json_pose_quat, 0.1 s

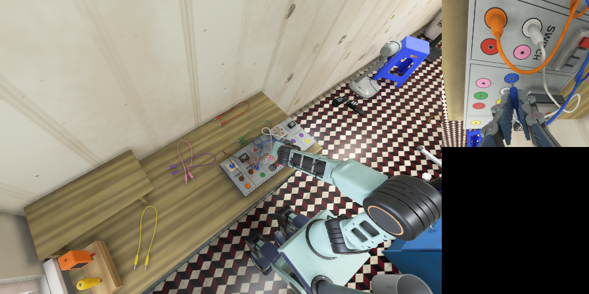R 424 -134 99, 30 -50 -81, 86 51 0, 11. Base. Camera 248 396 952, 36 -30 -88, -58 -81 4
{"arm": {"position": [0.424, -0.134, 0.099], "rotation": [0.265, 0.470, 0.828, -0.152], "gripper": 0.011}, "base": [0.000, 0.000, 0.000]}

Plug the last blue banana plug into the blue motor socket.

{"arm": {"position": [0.425, -0.134, 0.098], "rotation": [0.265, 0.469, 0.828, -0.153], "gripper": 0.000}}
